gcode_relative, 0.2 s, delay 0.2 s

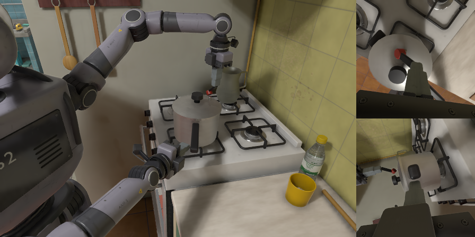R 367 341 226, 8 98 -20, -2 -20 -98, 0. L 375 604 350, -1 0 -100, 85 -52 -1, 0. Camera 611 -207 708, -37 76 -53, 90 44 1

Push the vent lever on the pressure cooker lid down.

T2 G91 G1 X5.1 Y-4.9 Z-6.1
